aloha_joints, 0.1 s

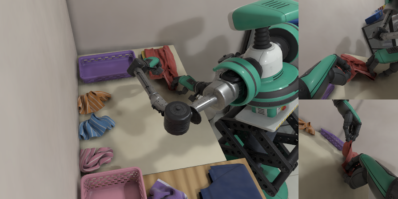R joints 65 -14 -93 102 -23 -116 87, 392 201 783, 53 4 -85, 85 -6 53, 17, tips 16 36 121, 21 65 124, 4 70 124, -13 68 121, -28 70 109. L joints 98 89 -79 110 142 -60 -57, 471 254 878, -1 -38 -92, -39 85 -35, 0, tips 14 -47 121, 21 -56 125, 4 -56 125, -12 -50 122, -28 -53 109. Torso joints 117. Base. Camera -289 1068 1772, 51 -51 -69, -70 -71 0
[1.706, 1.558, -1.387, 1.926, 2.479, -1.047, -0.996, 0.00, 0.014, -0.047, 0.121, 0.021, -0.056, 0.125, 0.004, -0.056, 0.125, -0.012, -0.050, 0.122, -0.028, -0.053, 0.109, 1.134, -0.238, -1.629, 1.787, -0.405, -2.016, 1.527, 0.17, 0.016, 0.036, 0.121, 0.021, 0.065, 0.124, 0.004, 0.070, 0.124, -0.013, 0.068, 0.121, -0.028, 0.070, 0.109, 0.117, 0.000, 0.000, 0.000]

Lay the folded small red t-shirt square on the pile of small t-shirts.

[1.706, 1.557, -1.388, 1.925, 2.480, -1.047, -0.997, 0.00, 0.018, -0.060, 0.115, 0.020, -0.044, 0.120, 0.005, -0.050, 0.123, -0.012, -0.051, 0.122, -0.028, -0.054, 0.109, 1.033, -0.280, -1.637, 1.695, -0.611, -2.018, 1.485, 0.28, 0.015, 0.027, 0.124, 0.021, 0.069, 0.125, 0.004, 0.070, 0.125, -0.013, 0.067, 0.121, -0.028, 0.069, 0.109, 0.117, 0.000, 0.000, 0.000]
